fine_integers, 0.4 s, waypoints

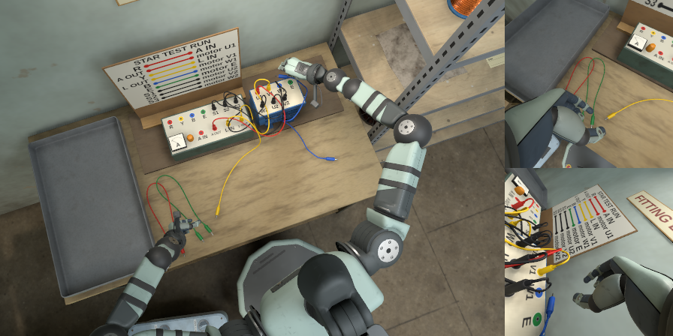R 659 -377 1061, 49 -1 -87, 74 53 41, 14, tips 13 21 104, 13 58 106, 5 37 62, -8 34 55. L 428 150 1012, -7 -75 -66, -56 -51 65, 18, tips 13 -18 104, 12 -61 106, 5 -36 62, -8 -34 55. Base. Camera 210 71 2268, 20 -13 -97, -58 -82 0
65923,-37728,106084,12957,23357,3325,1357,1266,2093,10447,1275,5768,10554,537,3650,6198,-824,3358,5527,42764,15004,101229,21846,-7099,2360,1759,1270,-1821,10402,1246,-6058,10559,546,-3621,6236,-817,-3379,5530,0,0,0

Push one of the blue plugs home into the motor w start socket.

66193,-38652,105929,16747,22171,4348,1338,1215,2087,10469,1220,5796,10545,533,3647,6205,-822,3358,5538,42753,15028,101228,21837,-7097,2365,1766,1279,-1828,10403,1237,-6059,10575,542,-3620,6290,-820,-3378,5540,1,6,6
